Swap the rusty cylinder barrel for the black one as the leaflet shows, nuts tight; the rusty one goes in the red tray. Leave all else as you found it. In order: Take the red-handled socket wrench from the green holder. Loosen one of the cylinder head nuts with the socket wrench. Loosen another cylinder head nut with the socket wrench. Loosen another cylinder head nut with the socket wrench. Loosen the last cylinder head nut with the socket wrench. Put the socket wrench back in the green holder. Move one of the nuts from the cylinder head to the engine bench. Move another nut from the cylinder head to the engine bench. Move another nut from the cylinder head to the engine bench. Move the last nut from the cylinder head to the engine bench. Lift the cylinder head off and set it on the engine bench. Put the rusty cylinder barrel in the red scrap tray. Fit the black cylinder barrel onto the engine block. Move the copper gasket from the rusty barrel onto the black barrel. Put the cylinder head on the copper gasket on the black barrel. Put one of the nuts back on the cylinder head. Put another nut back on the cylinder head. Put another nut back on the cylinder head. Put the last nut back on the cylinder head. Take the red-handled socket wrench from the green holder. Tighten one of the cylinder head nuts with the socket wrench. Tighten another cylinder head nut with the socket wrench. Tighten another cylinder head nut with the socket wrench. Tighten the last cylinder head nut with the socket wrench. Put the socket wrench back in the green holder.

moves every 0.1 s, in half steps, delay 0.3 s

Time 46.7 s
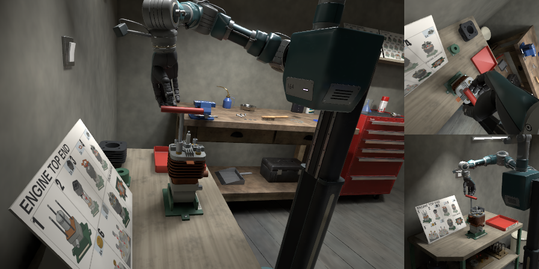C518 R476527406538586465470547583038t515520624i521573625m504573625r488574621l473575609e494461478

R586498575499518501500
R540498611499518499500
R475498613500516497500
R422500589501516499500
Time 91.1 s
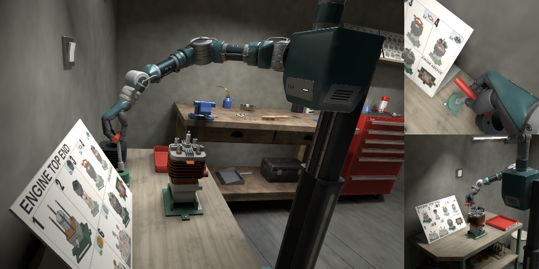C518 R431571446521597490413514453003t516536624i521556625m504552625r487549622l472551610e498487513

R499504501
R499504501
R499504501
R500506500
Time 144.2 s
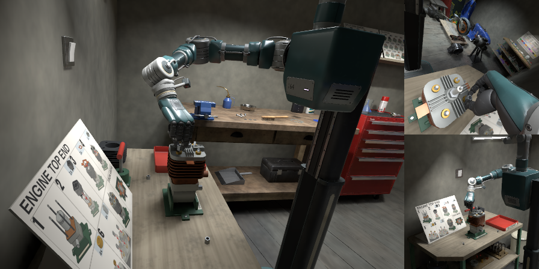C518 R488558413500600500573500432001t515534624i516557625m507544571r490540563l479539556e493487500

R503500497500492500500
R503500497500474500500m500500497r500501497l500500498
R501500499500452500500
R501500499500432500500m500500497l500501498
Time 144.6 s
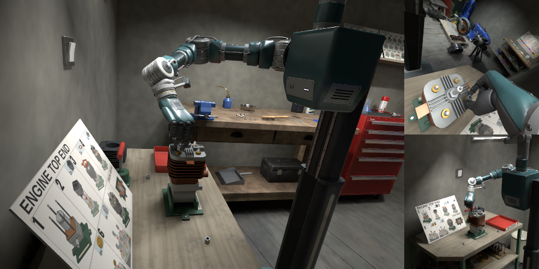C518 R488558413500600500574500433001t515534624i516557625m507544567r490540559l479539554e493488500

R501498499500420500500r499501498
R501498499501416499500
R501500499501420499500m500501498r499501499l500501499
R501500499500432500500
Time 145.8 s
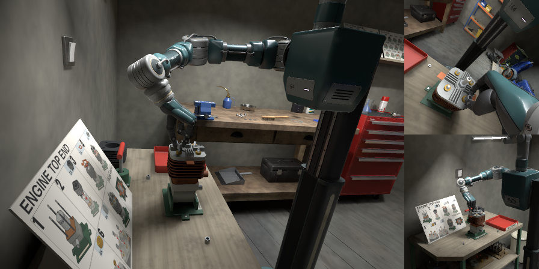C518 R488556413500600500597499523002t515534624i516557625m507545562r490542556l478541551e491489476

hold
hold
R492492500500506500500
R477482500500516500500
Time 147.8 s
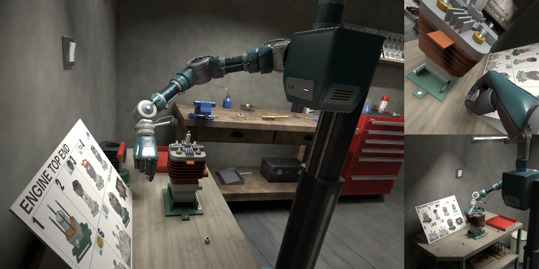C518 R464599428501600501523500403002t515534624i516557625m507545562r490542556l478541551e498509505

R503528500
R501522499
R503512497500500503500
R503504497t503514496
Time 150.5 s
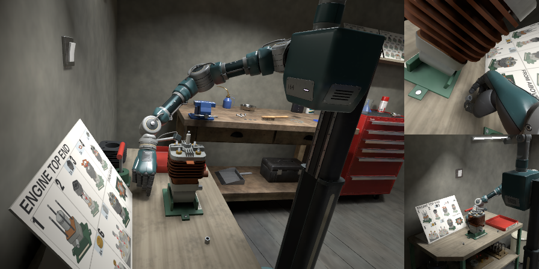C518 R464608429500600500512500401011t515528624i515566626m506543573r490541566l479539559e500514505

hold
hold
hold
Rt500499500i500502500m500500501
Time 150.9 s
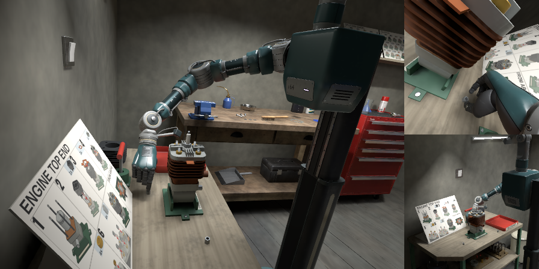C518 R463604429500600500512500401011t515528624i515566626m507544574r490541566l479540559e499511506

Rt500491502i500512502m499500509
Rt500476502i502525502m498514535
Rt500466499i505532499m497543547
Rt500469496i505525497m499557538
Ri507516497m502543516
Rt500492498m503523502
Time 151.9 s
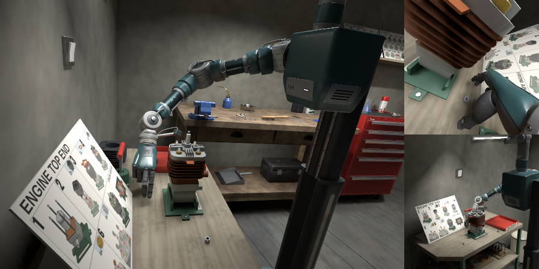C518 R464604429500600500512500401096t515489623i523605624m506600625r490541566l479540559e499511506

R502470496499492499500i500486501m500489500
R500442494499482499500t501507501m500489500
R502416493497474500500t500504500i500496500m500496500
R500394489497468500500t500503500i500498500m500496500
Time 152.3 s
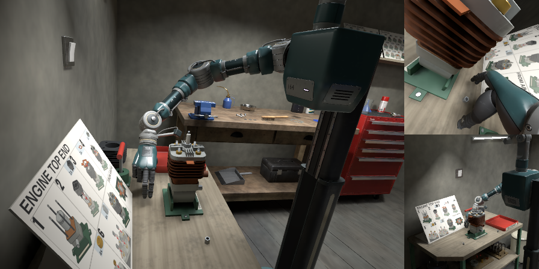C518 R464603429500600500514500401090t514494624i524598626m506600626r490541566l479540559e499510507

R502388490497466497500t500503500
R502386490497464497500t500501500i499500500m500499500
R500386489497464497500t500506500i500498500m500497499r500500499l500500499
R502386487497466497500t500502500i500499500m500499500r500500501l500499500
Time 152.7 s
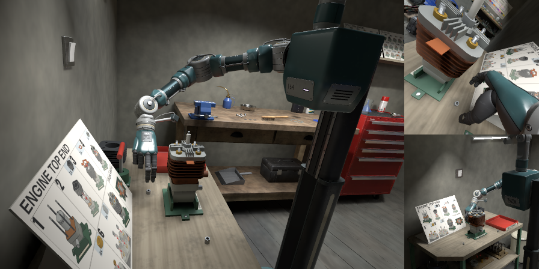C518 R463585427500600498533498406076t515500625i524591626m506592626r490541566l479540559e497501508

R500388489497466497500t500503500i500498500m500498500r500499500e486452474
R502388490497464497500t500499500i500501500m500501500r500500501
R505388487497460497500
R517400486497448494500
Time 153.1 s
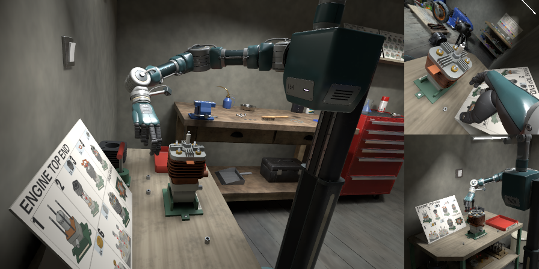C518 R463561426503600496555495417071t515504625i524590626m506590625r490540566l478539559e495491505

R536414485496430493500
R557458484496416490500
R577508485497410489500
R582544488499414490500
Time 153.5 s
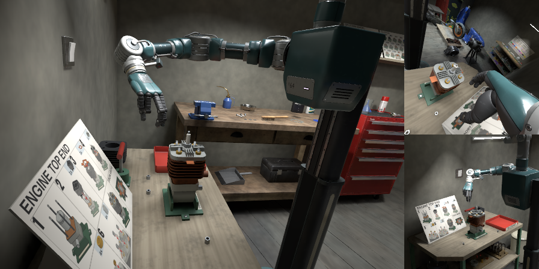C518 R465539424507600495580491440072t515503625i524590626m506591625r490540566l478539559e492483496

R579556490500422492500
R562548493502442493500
R543534495503462494500
R521516496500480497500
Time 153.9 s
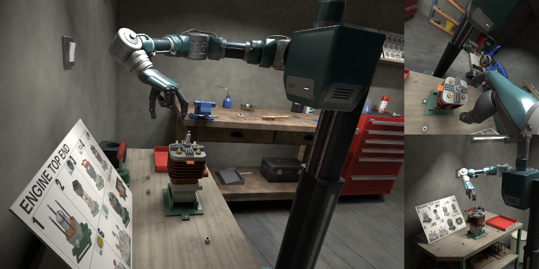C518 R480541421515599499599485498072t515503625i524590626m506591625r490540566l478539559e491487484

hold
R504500499
hold
hold
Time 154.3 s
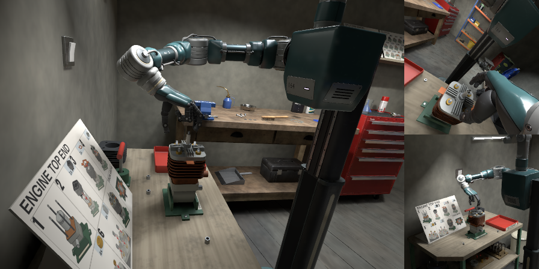C518 R488547420518598504596481522072t515503625i524590626m506591625r490540566l478539559e491489480

R504508499
R504518499
R506526500
R504526499501500501500
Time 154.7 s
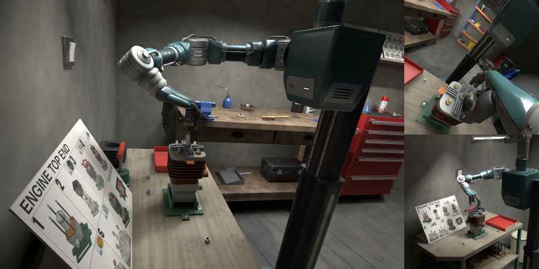C518 R488547421518598504596481522072t515503625i524590626m506591625r490540566l478539559e491490480

R503530500
R503536500
R503536500
R504530499
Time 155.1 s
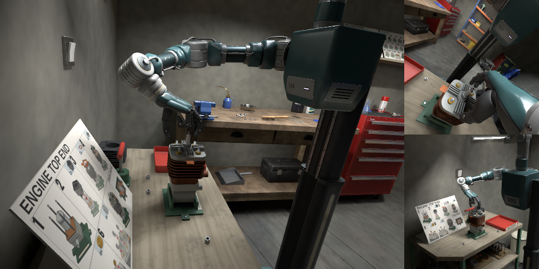C518 R488553421518598505596482522072t515503625i524590626m506591625r490540566l478539559e491492479

R504520499
R503508500500500500500
R501500499
hold
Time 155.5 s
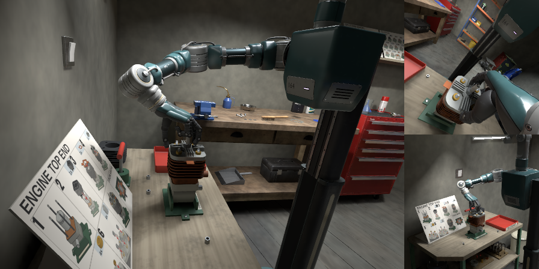C518 R488560421518598505596481522072t515503625i524590626m506591625r490540566l478539559e492496478

Rm500498501
Rt500504500i500496500m500495501
hold
Ri500496500m500495500
Rt500503500i500496500m500495500
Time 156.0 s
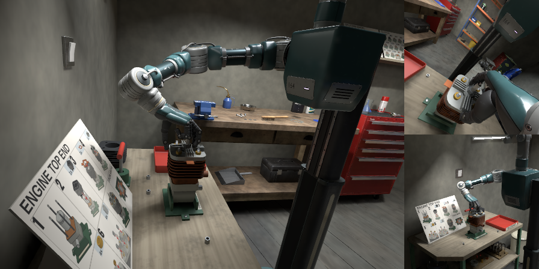C518 R488560421518598505596481522072t515503625i524590626m506591625r490540566l478539559e492496478

Rt500503500i500496500
Rt500503500i500496500m500495500
Rt500498500i500496500
Ri500495500
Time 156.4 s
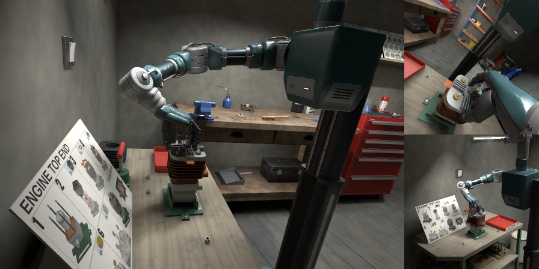C518 R488560421519598505596481522064t515507625i524584626m507589626r490540566l478539559e492496478

Ri500501500m500495500
Ri500501500m500495500
Rm500495500
Rt500499500
Rm500495500
hold
Rm500495500
hold
Rt500499500
Rm500495500
Rt501509500i500496500m499495499r500500499
Rt501523498i499489499m499489498r500500497l501501498
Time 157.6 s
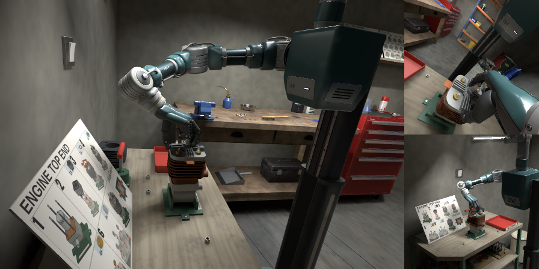C518 R488560421519598505596481522064t515505625i524583626m507585626r490540566l478539559e492496478

Rt502536494i498482497m499483496
Rt502534494i498481497m500485497r500500497l501501497
Rt503536492i498478496m500481496r500500497
Rl500500498
Rr500500497l500500498
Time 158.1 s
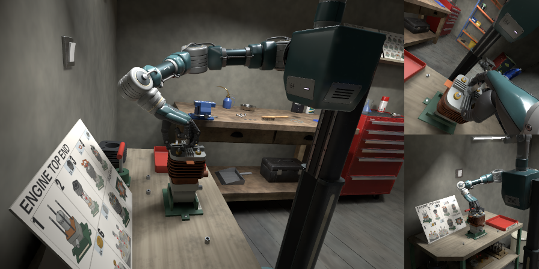C518 R488560421518598505596481522056t515510625i524581625m506581625r490540563l479540557e492496478

Rl500500498
hold
R504492499r500501497l500501498
R504482499
R501468499
R501456499r500501498l500501499
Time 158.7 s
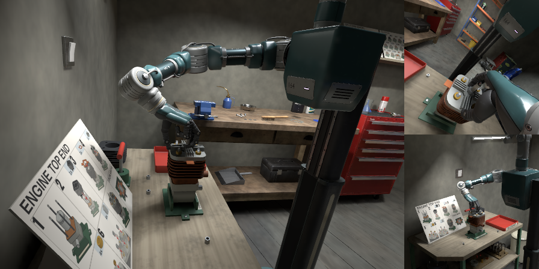C518 R488560421518598505596482522055t515510625i524580625m506580625r490540560l479540554e492496478

R503452497e497474503
R503458497e497476500
R503472497e500486500
Re500496497
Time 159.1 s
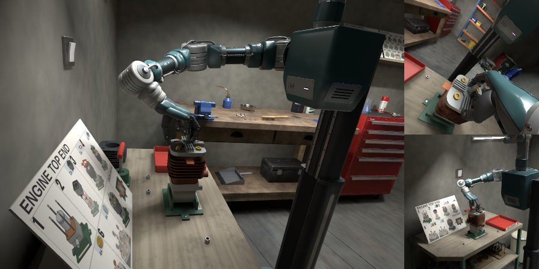C518 R488554421518598504596482522055t515510625i524580625m506580625r490542557l478541552e491492479

hold
Rr499501499l500500499
hold
R504490496501492499500e499492482
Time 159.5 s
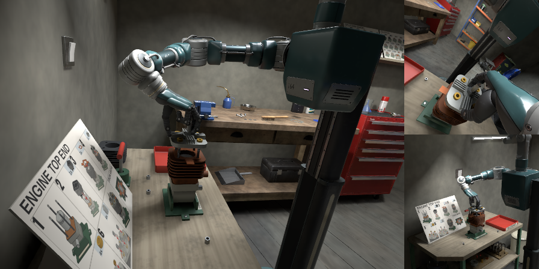C518 R488549421518598504596482522055t515510625i524580625m506580625r490542556l478542551e491490480

R504484490501478499500e499476462
R505472476499456499500e501460435
R505460465499434499500e509446408
R507456458500420500500e518434391
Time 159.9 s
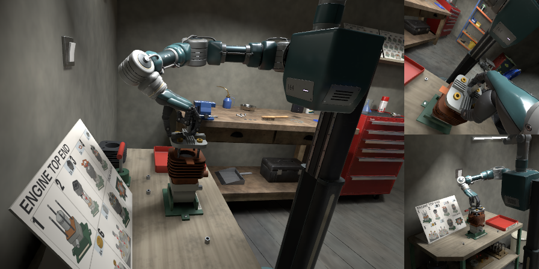C518 R488549421518598506595481526055t515510625i524580625m506580625r489543555l478542551e491488477

R509460455500414500500e529426392
R509468455500412500500e537430398
R509474452501412499500e543444409
R508478451501414499500e540462423
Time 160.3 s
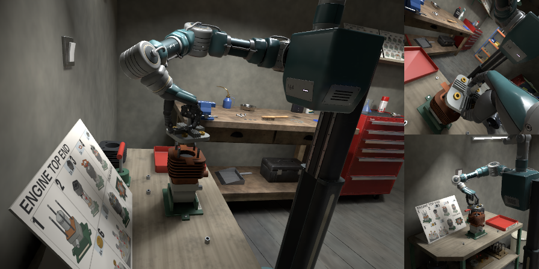C518 R489542414514598512572481567055t515510625i524580625m506580625r489543555l478542551e494474457

R510486446501414499500e532482441
R510492446500414500500e522496459
R511496445500412497500e513508471
R511502445500412497500e505518485
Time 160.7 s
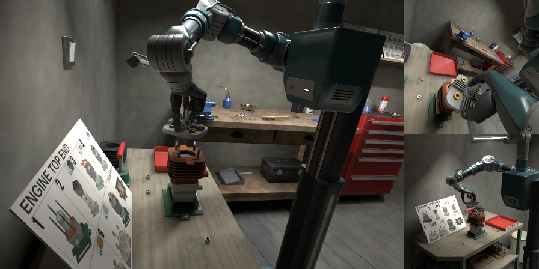C518 R490538404504598518519481596055t515510625i524580625m506580625r489543555l478542551e502465441

R512508447500414500500e496534493
R511526448500414500500e487552507
R509546452499414499500e483570511
R508570459499422499500e483582517
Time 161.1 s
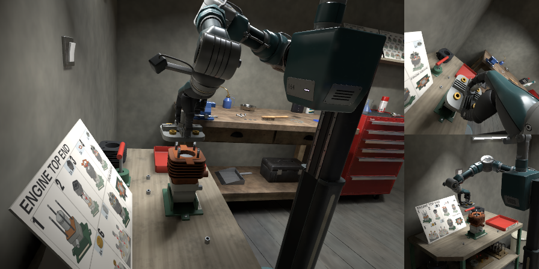C518 R491538393495598518465481592055t515510625i524580625m506580625r489543555l478542551e504467438

R508588468500432500500
R509600478499446501500
R507602482497456500500e494624534
R509604486499462499500t502537491m501483495e499656545
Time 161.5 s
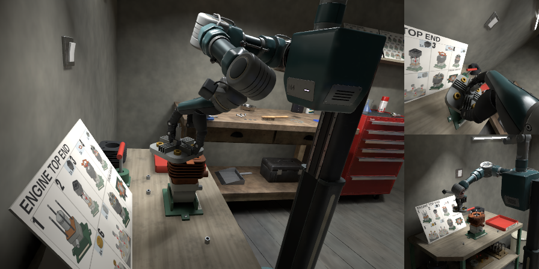C518 R492549382486598511416482551055t515510625i524580625m506580625r489543555l478542551e501483440

R504608493500466500500e510636543
R503604489499464501500e519606534
R505604487497464500500e523602539
R506596489497466500500e528590537
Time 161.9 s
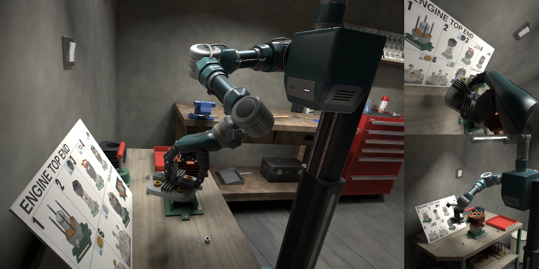C518 R493571378484598507404483522055t515509625i524580625m506580625r489543555l478542551e501507446

R506586492499470501500e526570530
R504568493499478501500e517540514
R503550497499486501500e508516503
R500534500e503504497
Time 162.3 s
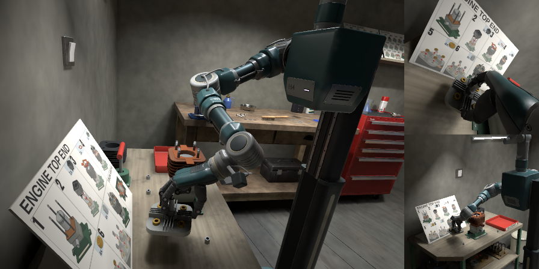C518 R494589375483598502401483500055t514509624i525580625m507580625r489543555l478542551e505522451

R500524500500498500500e503500494
R501520501e503502494
R503518500e504502496
R503512500e504502496
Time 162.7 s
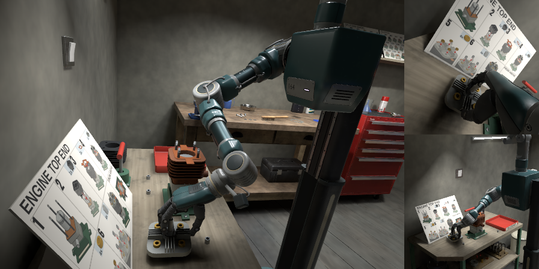C518 R494601374482598500402482488055t514509624i525579625m507580625r489543555l478542551e508527452

R503502500499500501500e501500499
hold
Rt504538492i497480496
R503504500t503534494i497482497m500485496
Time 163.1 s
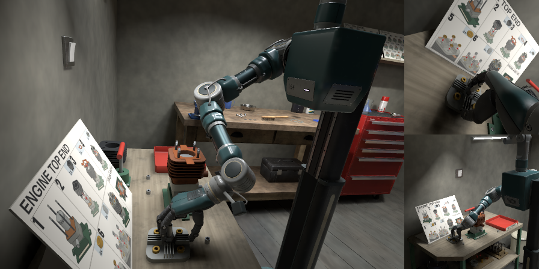C518 R494605374482598500402482488055t514509624i525579625m507580625r489543555l478542551e509528451

Rt501516499i498492499m500493499
Rt500500499i501500500m500500501
Rt500499500i500501500m500501500
Rt500499500i500502500m500502500
Rt500499500i500503500
Rt500497500i500505500m500504500
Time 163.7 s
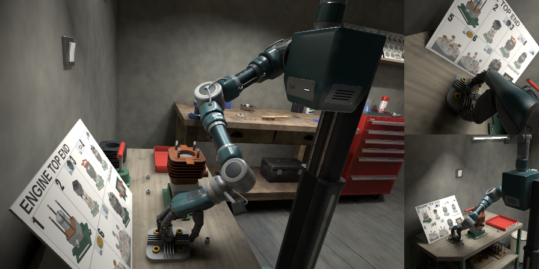C518 R494605374482598499402482488057t514508624i525580625m506581625r489543555l478542551e509528451

Rt501496500i500508500m500507500r500499504l501499504
Rt501498500i499509500m500508500l500499503
Rt501501500i499509500m500507500r500498507l501498506
Rt500502500i499508500m501505500r500499503l500499503
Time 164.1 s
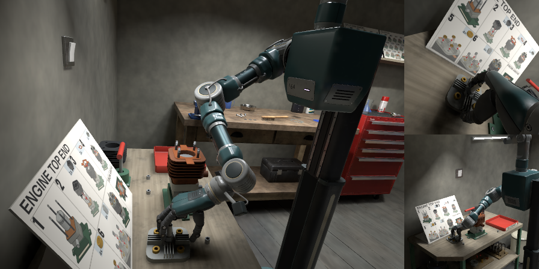C518 R494605374482598499402482488062t514505624i524582625m506583625r489543556l478542551e509528451

hold
Rr500500502l501500502
Rl501500502
Rm500499500
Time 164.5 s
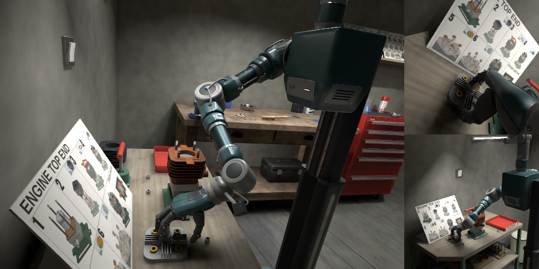C518 R494605374482598500402482488070t515505624i524589625m506591625r490541562l478540556e509528451

Rr500500502l500500502
R500492500i500503500
R501480501m500498500r500500502
R503460500i500499500m500497500e490492513
R503442500i500497500m500497500l501500500e487492518
R501442499i500496500e488492517
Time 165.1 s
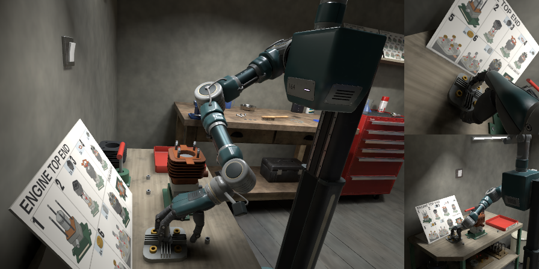C518 R494604374482598500402482488070t515506624i524591625m506591625r490541565l478539559e508527451

R501456499e493492510
R501476499e497496506
hold
hold
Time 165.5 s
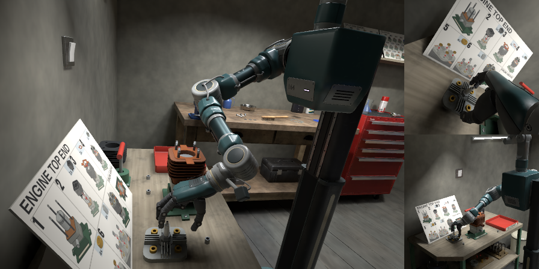C518 R494595374482598500402482488068t515506624i523589625m506588625r490541566l479539560e506526454

R503500500
Ri500501500
Rt500495501i499507501m500504501r500498507l500499502
Rt500488500i498513500m499510500r499505532l502496516
Rt500485499i498512500m498516500r496536553l498514542
Rt500488498i498511498m498514499r495561546l493549545
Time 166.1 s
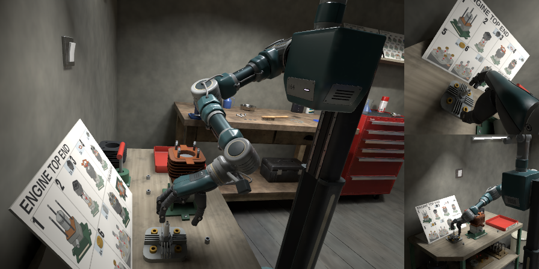C518 R494592374482598500402482488067t515505624i523588625m506588625r490540566l479539560e506526455

Rr498554522l492563525
Rr502533502l495545503
Rr502514498l500521494
Rr501508499l500510495
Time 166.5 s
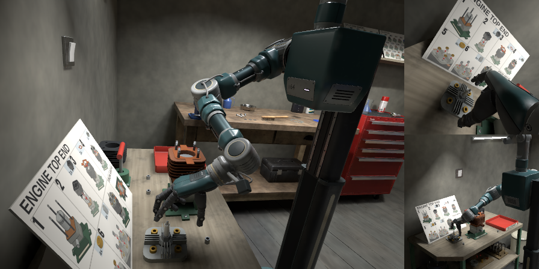C518 R494592374482598500402482488096t515491624i521603625m505603625r485571620l477553603e506526455

R503498500t500508502i500498501m500497501r501499499l500499501
R503486500t500510501i500492501m500491500r500491500e498502504
R501468499500504497500t500509501i500489501m500487500r500489500l500492504e500504506
R499440499500508492500t500505500i500494500r500496500l500498501e493490504
